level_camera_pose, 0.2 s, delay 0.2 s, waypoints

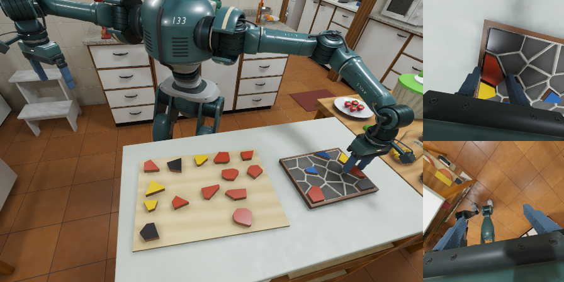R -495 359 636, 0 100 0, -93 0 37, 110. L 499 525 442, 1 100 0, -97 1 -25, 50. Base. Camera 1441, 3 69 72, 100 -5 0
R376590409500600500407500537110 L625631361501600500403501475050 B500500500

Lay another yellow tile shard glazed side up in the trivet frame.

L617625361501600500403501475058
